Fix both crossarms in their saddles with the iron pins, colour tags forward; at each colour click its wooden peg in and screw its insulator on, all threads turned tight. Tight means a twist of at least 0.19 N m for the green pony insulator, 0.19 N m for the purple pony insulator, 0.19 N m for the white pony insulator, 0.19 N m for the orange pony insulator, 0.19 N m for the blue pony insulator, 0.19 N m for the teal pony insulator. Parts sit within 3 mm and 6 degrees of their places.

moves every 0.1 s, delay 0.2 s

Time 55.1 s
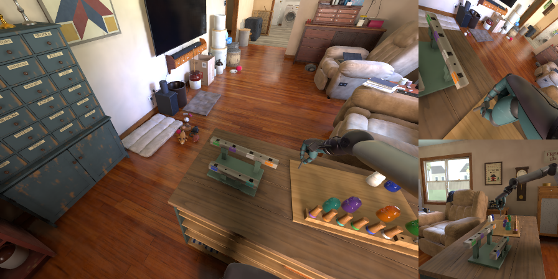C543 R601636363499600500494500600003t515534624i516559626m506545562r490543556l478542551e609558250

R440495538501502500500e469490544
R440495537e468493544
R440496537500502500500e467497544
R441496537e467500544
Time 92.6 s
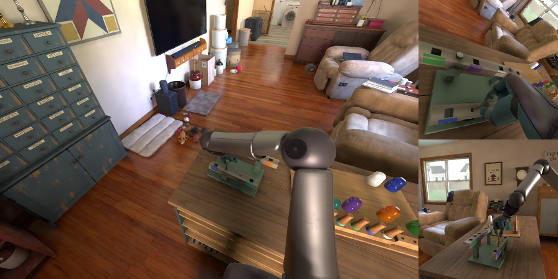C543 R525661380500600500588500548003t516534624i517559625m507545562r490543556l478542551e552563307

R500504499500499500500
R500502498
hold
hold
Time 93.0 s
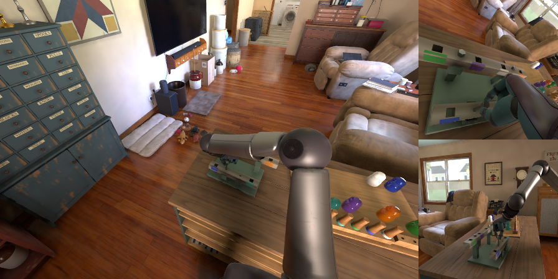C543 R525664380500600500588500548003t516534624i517559625m507545562r490543556l478542551e552565308

R501508498t504524491i504477490m500500501
R501515498t504526489i504474488
R501521498t504527489
R500523498
R500520498t503526489e500512509
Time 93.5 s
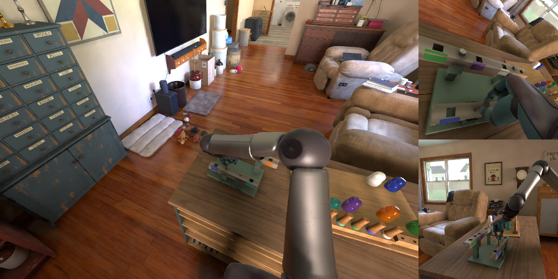C543 R525665380500600500587500549002t516534624i516558625m507545563r490543556l478542551e552565309

hold
hold
hold
hold
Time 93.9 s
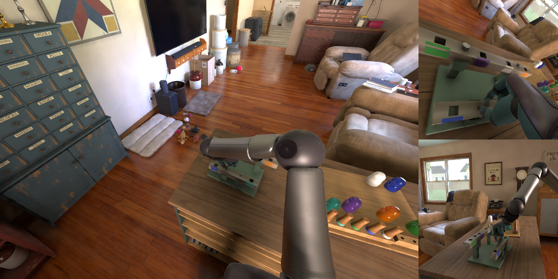C543 R525670380500600500587500549002t516535624i517559625m507545563r490543556l478542551e551568311

R501504498t501514496i501486495
R501502498t500499500i500499500
R501501498t500498500i500502500
R501498497t501496500i501504500
R500490497t500496500i500504500
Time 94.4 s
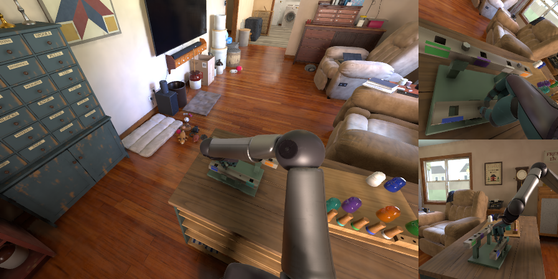C543 R525670380500600500587500549003t516534624i516559625m507545563r490543556l478542551e552568311

R501482498
R503479500i499503500m500498503r500498504l500499502
R507481502t499499500m500499504r500499504l501498505
R511487504m500499508r500498507l500499504
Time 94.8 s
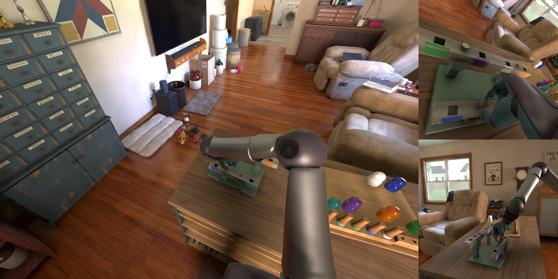C543 R525668380500600500587500549010t516529624i516563626m507545563r490543556l478542551e552567310

R514493505
R512499504r500500503l500500502
R508505502m500500502r500500502
R504510500m500500502r500500502
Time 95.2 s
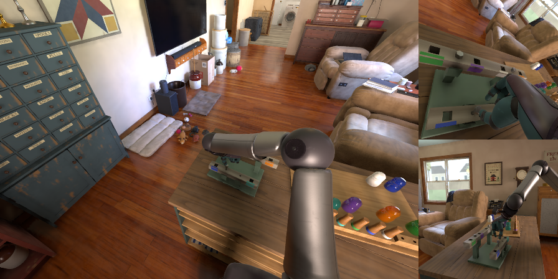C543 R527664381500600500587500549011t516528624i516566625m507543570r490541562l478540556e553565308

R502514499l500500502
R501517499m499500502r500500502
R500518499e500512508
R501523498t500499501
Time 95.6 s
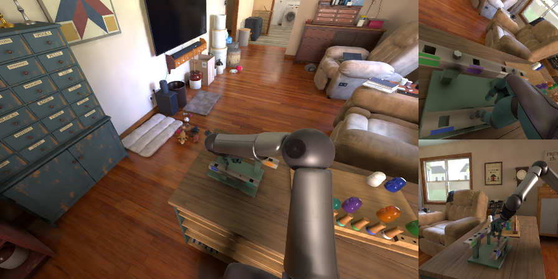C543 R529666382500600500587500549011t516528624i516566625m507543573r490541565l478540557e554566309

R501524499t500498501l501499501
R501521498
R500518498
R500513498
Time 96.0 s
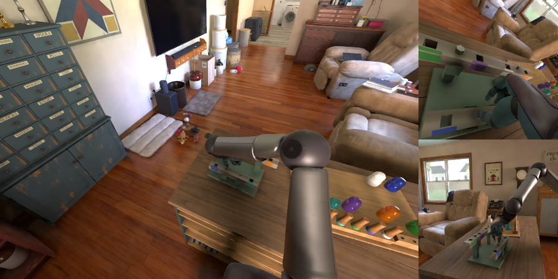C543 R529671382499600500587501549012t514528624i516566625m506543574r490541566l478540559e554568311

hold
Rt502499501
R502512498
Rt503498502
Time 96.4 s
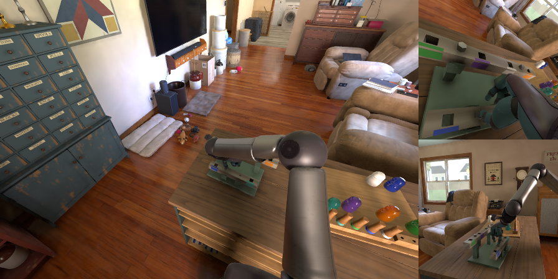C543 R529672383499600500587501549011t513528624i516566625m506543574r490541566l479539560e554569312

hold
R503504497t504498502
R506491496
R517481491t504496501i499502500
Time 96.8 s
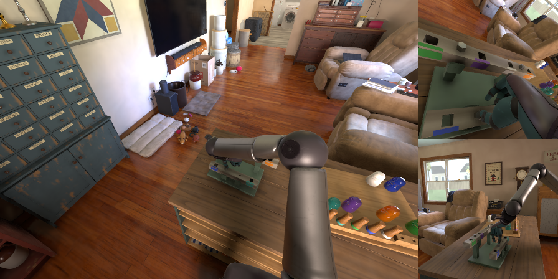C543 R529672383498600500587501549012t513528624i516566625m506543574r490541566l479539560e554569312

R535475483t502497500e521474477
R551475474501499499500t499499499e531468470
R562483470t498501499i500501500e534469466
R565489469500498500500e532472465
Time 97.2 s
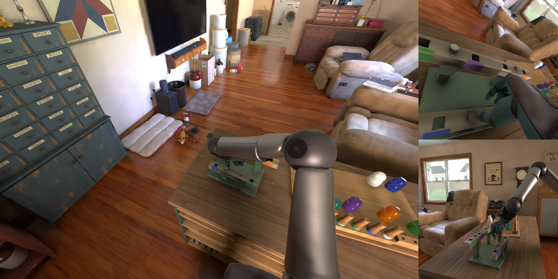C543 R534668380500600499587501549016t517525626i515567625m506543574r490541566l479539560e557565307

R565494469e529476465
R565496469500498500500e527478465
R565497469500498500500e524480466
R566498469500498500500e522482466
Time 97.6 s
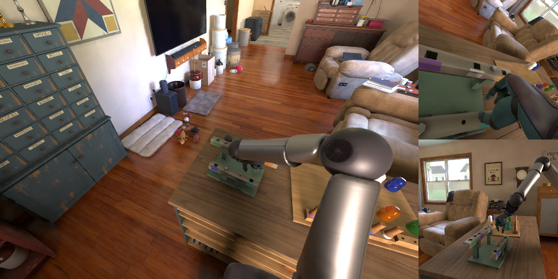C543 R554664370500600500586500550015t516525625i515568625m506543574r490541566l479539560e567555296

R566498468500498500500e519484466
R566499468500498500500e518487467
R566499468e516488468
R565499469500498500500e515490470
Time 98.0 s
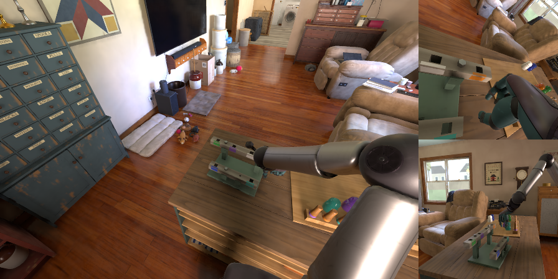C543 R575663361500600500585500552015t516525625i515568625m506543574r490541566l479539560e574549284

R565499469e515492472
R565499469500498500500e514494473
R566499469e514496475
R565499469500498499500e514498477
